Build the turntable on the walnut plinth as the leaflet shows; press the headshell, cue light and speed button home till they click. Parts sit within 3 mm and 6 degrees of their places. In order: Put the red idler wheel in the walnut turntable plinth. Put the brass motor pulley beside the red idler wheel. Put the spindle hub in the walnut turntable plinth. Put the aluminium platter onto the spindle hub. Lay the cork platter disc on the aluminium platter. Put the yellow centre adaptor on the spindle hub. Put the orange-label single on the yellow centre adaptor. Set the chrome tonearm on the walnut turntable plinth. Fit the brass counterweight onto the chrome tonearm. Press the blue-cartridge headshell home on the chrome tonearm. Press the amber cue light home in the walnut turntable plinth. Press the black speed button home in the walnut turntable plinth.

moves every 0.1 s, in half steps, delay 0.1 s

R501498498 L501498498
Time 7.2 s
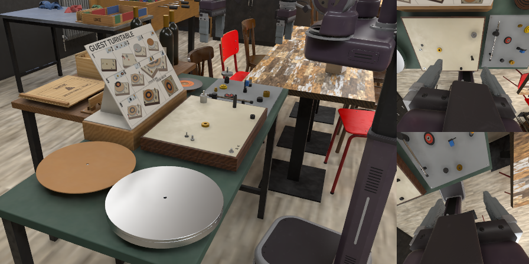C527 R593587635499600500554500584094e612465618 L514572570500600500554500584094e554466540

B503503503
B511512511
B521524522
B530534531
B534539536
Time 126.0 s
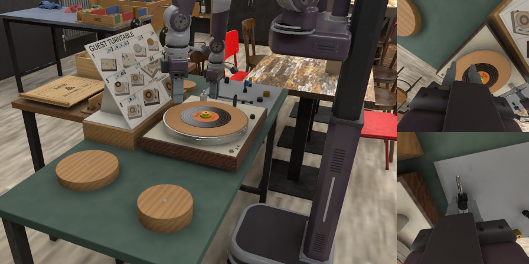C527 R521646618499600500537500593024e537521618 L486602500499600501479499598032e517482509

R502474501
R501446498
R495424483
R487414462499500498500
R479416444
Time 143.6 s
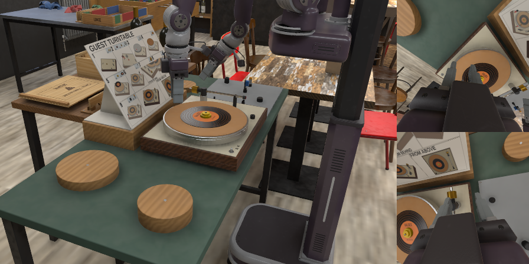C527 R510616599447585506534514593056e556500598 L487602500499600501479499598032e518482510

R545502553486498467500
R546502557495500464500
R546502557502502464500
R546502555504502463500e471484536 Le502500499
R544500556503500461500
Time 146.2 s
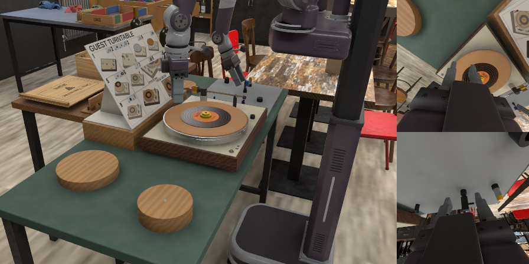C527 R555642653545587481538501592056e547526654 L487602500498600501479499598032e518482510

R513520496
hold
hold
hold
hold
R502498499500500500460
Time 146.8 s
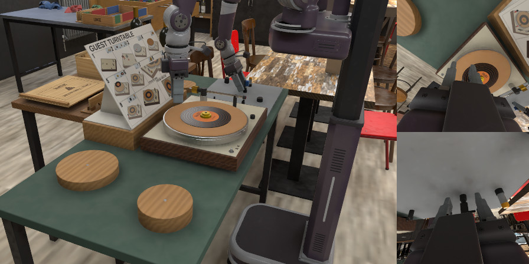C527 R557647652545588482537500593056e547530653 L487602500498600501479499598032e518482510

R502498499500500500460
R502500499500500500460
R502500501500500500479
hold
hold
hold
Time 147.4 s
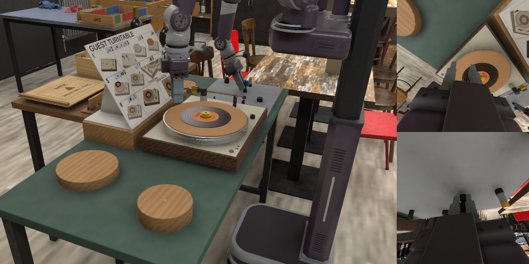C527 R557647652545587482537500593017e547530653 L487602500498600501479499598032e518482510

hold
R499474498501500502500
R493448492502500506500
R477440473505502517500
R466440456508502527500
R457444446512500532500
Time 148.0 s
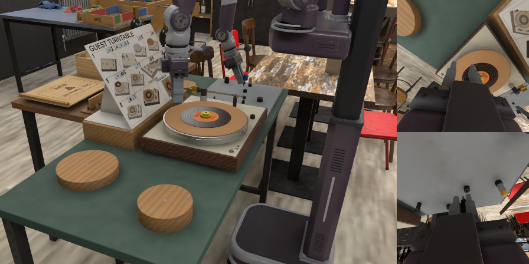C527 R554637648537592485538500593017e547520651 L487602500499600500479499598032e518482510

R454450445514500531500
R454452445514500533500
R455452447512500534500
R452450445510500534500
R452450444509500537500
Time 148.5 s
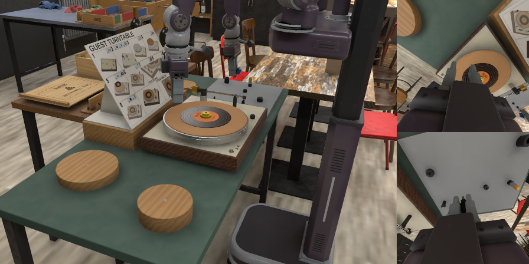C527 R541624633507600498538499593017e548500633 L487602500499600501479499598032e518482510

R453454441505500538500e524458441 Le502500499
R450460440501500537500
R447466435499498538500
R446474433501498537500
R447482436507498536500
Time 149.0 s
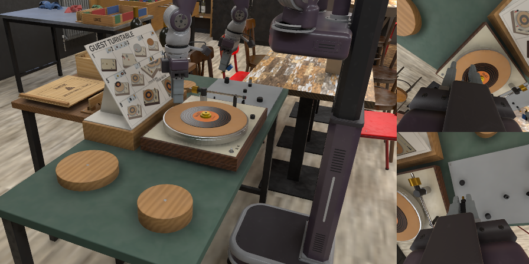C527 R527613616473596502536508593017e553490617 L487602500498600501479499598032e518482510

R454488443513500536500
R457490448519502534500
R461492453522504531500
R464494457522506531500
R464494457522506531500
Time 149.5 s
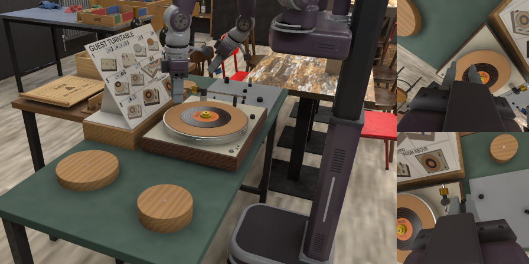C527 R515610602446582517536505593017e553494597 L487602500498600501479499598032e518482510

R461492455520504532500
R460492451519504534500
R461492447516502533500
R464492448514500531500
R470492457510500526500
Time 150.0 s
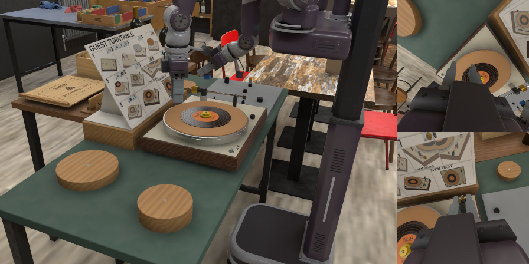C527 R504609589426560532539500592017e555505578 L487602500498600501479499598032e518482510

R481494470506500521500
R491496484
R501498496501498504500
R502498501
hold
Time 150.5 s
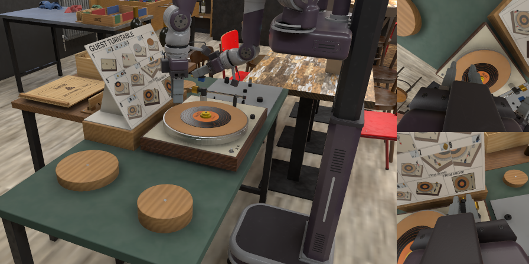C527 R500608583420549534539500592017e557513571 L487602500498600501479499598032e518482510

hold
hold
B497500500
B488499500
B475498501
B462497502
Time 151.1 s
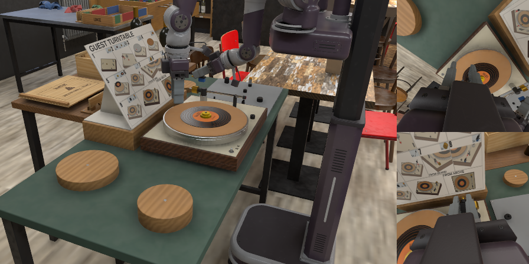C527 R501608582420549534539500592017e559513571 L488602500499600500479499598032e520482509

B452496502
B444495502
B440494503
B437494503
B438495502
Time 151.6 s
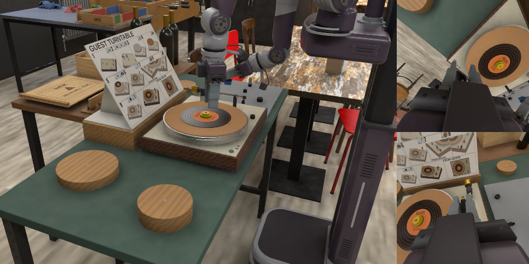C527 R528607573419549533538500592017e585512562 L515601490498600501478499598032e547482501

B444496502
B451496502
B460496502
B472497502
B484499501
